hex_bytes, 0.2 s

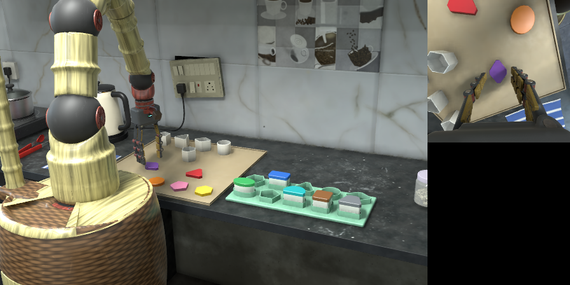R -257 656 1649, 1 100 -1, -78 0 -63, 63. Camera 709, -2 35 94, 100 5 0

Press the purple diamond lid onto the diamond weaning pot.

7FE80B80B7FD7F980685D
